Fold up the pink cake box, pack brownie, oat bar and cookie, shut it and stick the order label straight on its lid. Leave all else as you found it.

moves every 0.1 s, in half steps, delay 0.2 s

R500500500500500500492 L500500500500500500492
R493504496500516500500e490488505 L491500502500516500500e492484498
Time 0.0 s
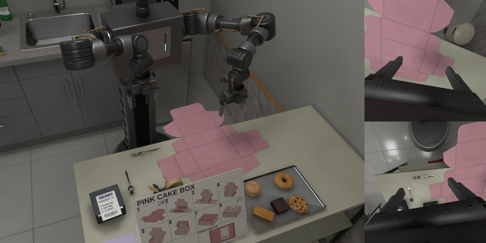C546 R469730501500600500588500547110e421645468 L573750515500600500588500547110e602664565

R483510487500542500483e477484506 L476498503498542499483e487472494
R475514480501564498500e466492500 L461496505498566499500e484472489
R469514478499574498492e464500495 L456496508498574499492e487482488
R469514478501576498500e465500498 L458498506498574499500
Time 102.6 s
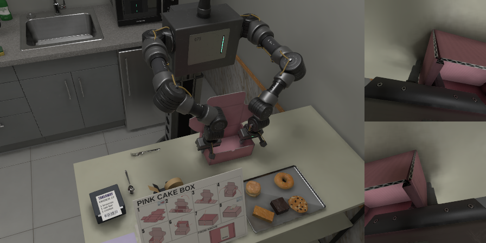C546 R543793487491596527405500469009e499690469 L595789504491596527405500469024e633686525

L504406487462500487500
R500504500 L502422488457500485476e525418526
L500452492467500490500e510450516
L498478493
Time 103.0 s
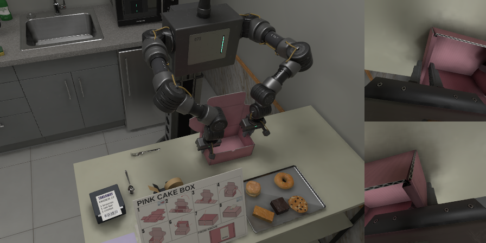C546 R543793487493596528405502469009e498690469 L596773502498600507405500469009e639672530

L499502496496500499500
L502518499
L502524501
L500522500
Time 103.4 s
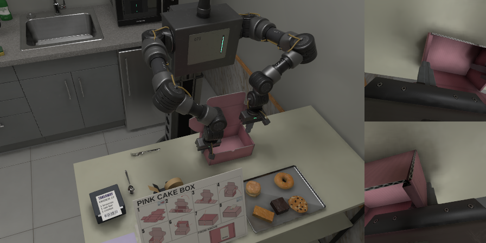C546 R543793487491596527405500469009e499690469 L596771501500600500405500469000e639670530

L500522500
L500522500
L502522501
L502528501
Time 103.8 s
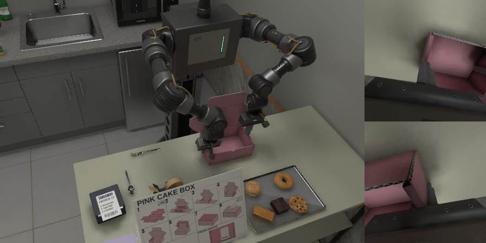C546 R543793487491596527405500469009e499690469 L596774501500600500405500469000e639672530

hold
hold
L502518501
R498504499 L504502501
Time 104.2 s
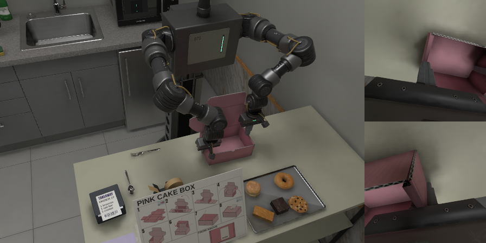C546 R543793487491596527405500469009e499690469 L595774501500600499405500469000e639672530

R490504497 L502474501
R478502496504502501500 L500450492500504500540
R459504492504506501500 L492452456500518500540
R439504488502508501500 L485478416499534498540
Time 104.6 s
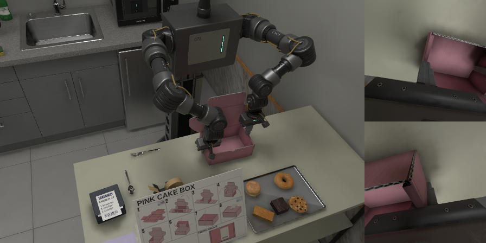C546 R542793486491596527405500469009e497690469 L596770501500600500405500469000e640669531

R424504481502510501500 L481500388493546496540e424498467
R417504477504512501500 L480508379486550492540
R415504479504512501500 L482508380482552490540
R413502482504512501500 L484506380481552488500
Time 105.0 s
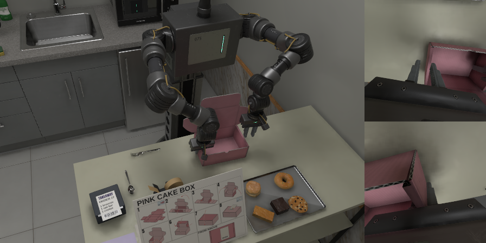C546 R530793483493596528403500475009e485689467 L593768483502600496400502494048e628668526

R415502483504512501500 L486504381486550490500e422534475
R422504481502512501500 L486506387492548491500e420554474
R436504483502508501500 L490506422497532495500e443546483
R450502487504506501500e450510506 Le471526491
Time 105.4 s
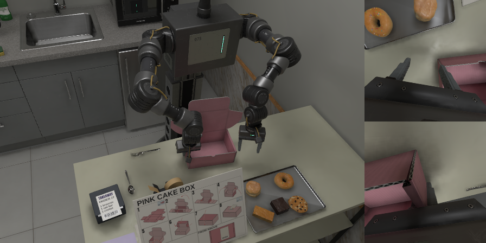C546 R516793480495596528402500481009e469689467 L591768464505599487403508522073e613673521

R468502495e468514503
R483502501504504501513 L504500501498500499500
R494504500
R496504499502502501500
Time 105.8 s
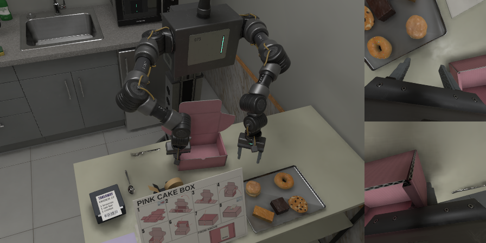C546 R508793478496596529401500484009e462690468 L590769457505599486406510532073e609676520

hold
hold
R498500499
R498494499502500501504
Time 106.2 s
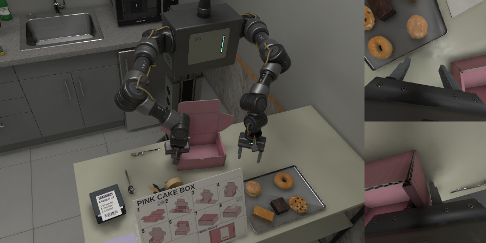C546 R507793478496596529401500485022e462690468 L590769457505599486406510532073e610676520

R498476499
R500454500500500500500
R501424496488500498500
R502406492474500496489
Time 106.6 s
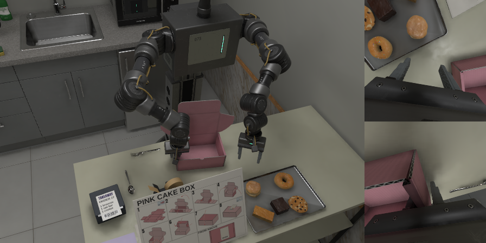C546 R507790478495596529401500485026e461687468 L590769457505599486406510532073e610676520

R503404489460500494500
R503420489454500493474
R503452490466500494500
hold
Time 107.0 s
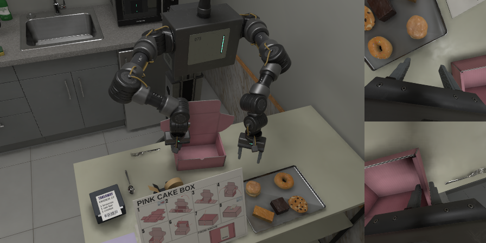C546 R508772476499600507401500485009e455675471 L590769457505599486406510532073e610676520

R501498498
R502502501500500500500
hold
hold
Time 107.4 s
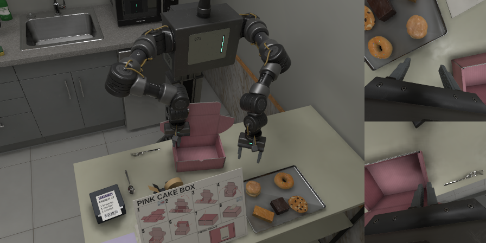C546 R508770475500600500401500485000e454674471 L590769457505599486406510532073e610676520

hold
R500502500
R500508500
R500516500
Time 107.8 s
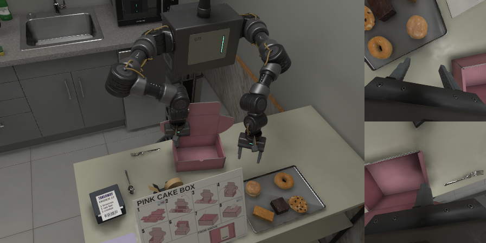C546 R508770476500600500401500485000e454674471 L590769457505599486406510532073e610676520

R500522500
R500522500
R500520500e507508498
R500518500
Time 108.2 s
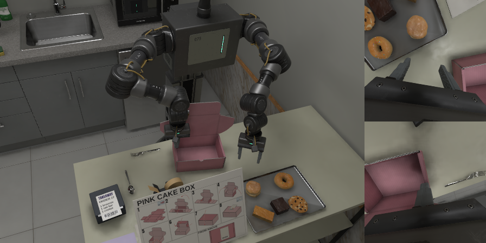C546 R508773476500600500401500485000e454676471 L590769457505599486406510532073e610676520

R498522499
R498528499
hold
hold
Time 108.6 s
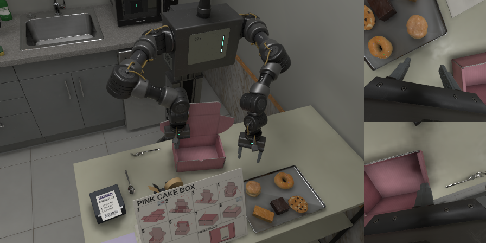C546 R508774476500600500401500485000e455676470 L590769458505599485406510532073e610676520

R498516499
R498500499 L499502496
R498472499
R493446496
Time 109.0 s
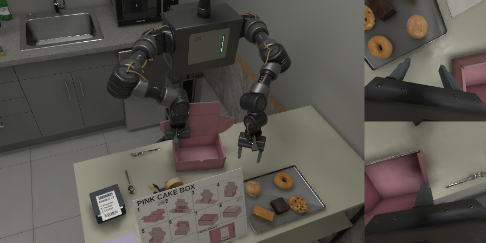C546 R508774476500600500401500485000e455676470 L590769458505599485406510532073e610677520

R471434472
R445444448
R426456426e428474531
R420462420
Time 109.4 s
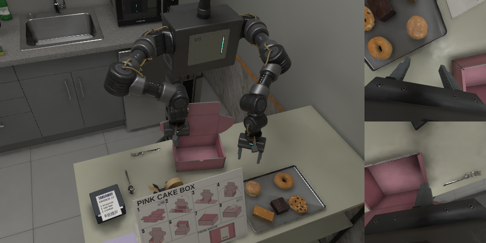C546 R505765473500600500401500485000e448670473 L590769457505599486406510532073e610676520

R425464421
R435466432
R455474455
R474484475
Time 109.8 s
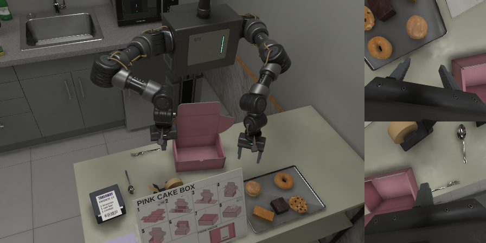C546 R491758458501600501401501485000e437667479 L590769457505599486406510532073e610677520

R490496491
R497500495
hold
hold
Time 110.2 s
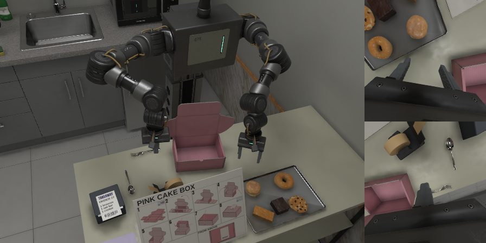C546 R486755453500600500401500485000e435667480 L590769457505599486406510532073e610677520

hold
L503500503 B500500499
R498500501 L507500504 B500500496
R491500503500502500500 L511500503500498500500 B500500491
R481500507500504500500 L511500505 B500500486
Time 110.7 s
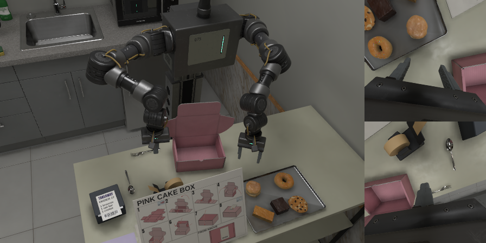C546 R485755453500600500401500485000e434667480 L590769457505599486406510532073e610676520

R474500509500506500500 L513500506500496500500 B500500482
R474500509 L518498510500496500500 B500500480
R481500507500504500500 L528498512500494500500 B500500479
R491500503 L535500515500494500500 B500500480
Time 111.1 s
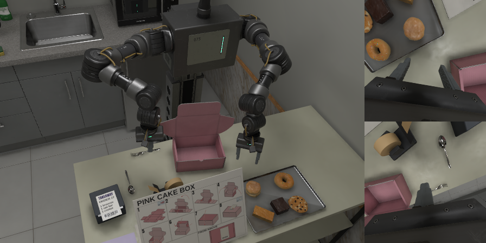C546 R474755457500600500400500493000e425667487 L586769456505599485407510535073e609676517

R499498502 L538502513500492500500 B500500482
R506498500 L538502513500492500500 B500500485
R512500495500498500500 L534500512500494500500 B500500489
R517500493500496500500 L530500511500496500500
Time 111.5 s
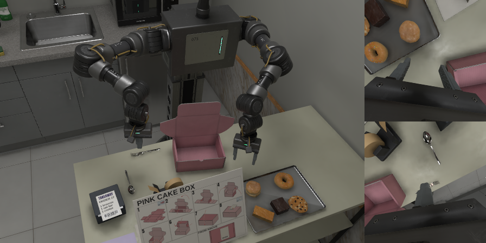C546 R466755460500600500400500498000e418668493 L584769455505599485407510536073e611675513

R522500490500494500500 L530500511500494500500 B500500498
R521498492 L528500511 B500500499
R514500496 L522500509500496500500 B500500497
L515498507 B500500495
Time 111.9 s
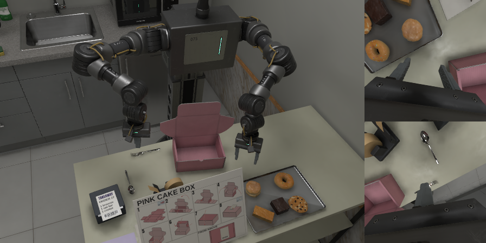C546 R468755460500600500400500497000e420667492 L588769457505599485406510533073e615674514

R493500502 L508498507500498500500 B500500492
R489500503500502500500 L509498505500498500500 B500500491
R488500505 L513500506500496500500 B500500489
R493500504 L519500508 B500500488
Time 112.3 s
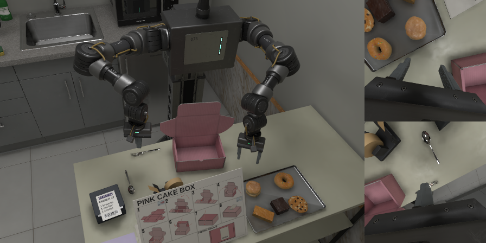C546 R465755461500600500400500499000e418667494 L588769457505599485406510534073e616674512

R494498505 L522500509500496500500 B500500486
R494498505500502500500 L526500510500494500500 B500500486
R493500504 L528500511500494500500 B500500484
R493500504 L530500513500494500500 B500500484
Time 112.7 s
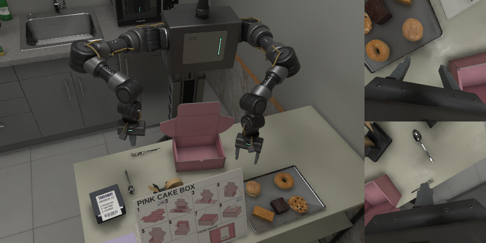C546 R459755464500600500400500503000e413668500 L586769456505599485407510535073e617673510

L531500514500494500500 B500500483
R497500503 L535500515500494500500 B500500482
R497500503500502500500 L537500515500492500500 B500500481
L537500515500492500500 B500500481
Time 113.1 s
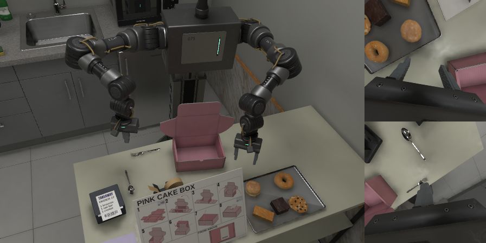C546 R451755468500600500400500509000e407668506 L585769455505599485407510535073e618673507

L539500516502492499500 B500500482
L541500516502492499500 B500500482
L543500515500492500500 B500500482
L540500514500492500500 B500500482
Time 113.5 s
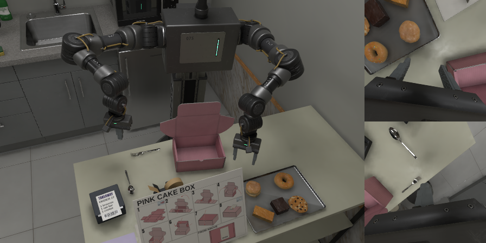C546 R444755473500600500401500515000e401668513 L584769455505599486407510536073e619672504

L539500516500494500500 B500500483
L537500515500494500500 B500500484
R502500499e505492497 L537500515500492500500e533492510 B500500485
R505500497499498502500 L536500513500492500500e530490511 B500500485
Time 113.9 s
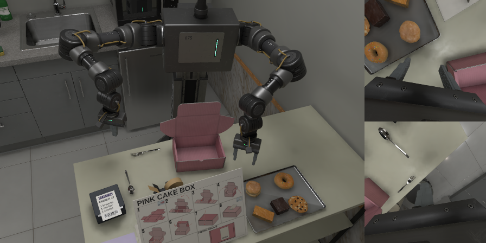C546 R437755477500600500402500520000e397668520 L584769455505599485407510536073e621672502

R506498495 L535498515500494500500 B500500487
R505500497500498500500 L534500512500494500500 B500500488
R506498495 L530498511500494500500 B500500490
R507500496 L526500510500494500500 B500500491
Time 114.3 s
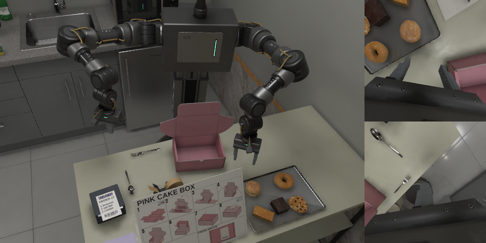C546 R433755480500600500403500523000e395667524 L585769455505599485407510535073e623670500

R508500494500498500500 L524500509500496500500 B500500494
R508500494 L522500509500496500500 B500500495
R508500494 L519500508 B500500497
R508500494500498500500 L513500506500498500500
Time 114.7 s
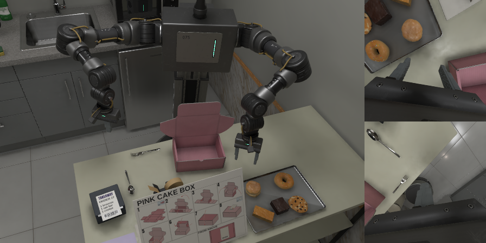C546 R431755482500600500403500524000e395667525 L587769456505599485407510534073e625670500

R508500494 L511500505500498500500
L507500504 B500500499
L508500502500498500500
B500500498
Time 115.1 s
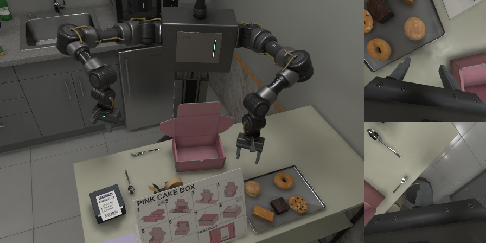C546 R432755481500600500403500524000e395667525 L589769457505599485406510533073e627670500

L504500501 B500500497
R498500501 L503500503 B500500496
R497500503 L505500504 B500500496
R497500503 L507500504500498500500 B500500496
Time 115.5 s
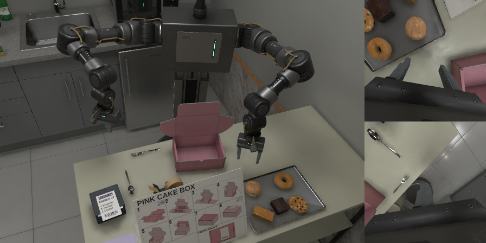C546 R432755482500600500403500524000e395667526 L588769457505599485406510533073e627670499

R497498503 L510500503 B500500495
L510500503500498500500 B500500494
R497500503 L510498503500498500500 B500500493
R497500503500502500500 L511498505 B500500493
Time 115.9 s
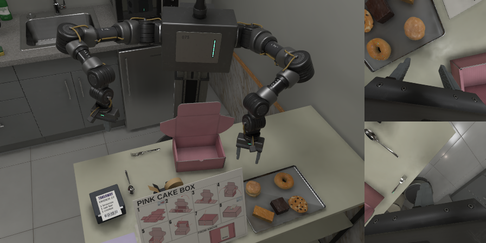C546 R429755484500600500403500526000e393667528 L588769456505599485406510534073e627670499

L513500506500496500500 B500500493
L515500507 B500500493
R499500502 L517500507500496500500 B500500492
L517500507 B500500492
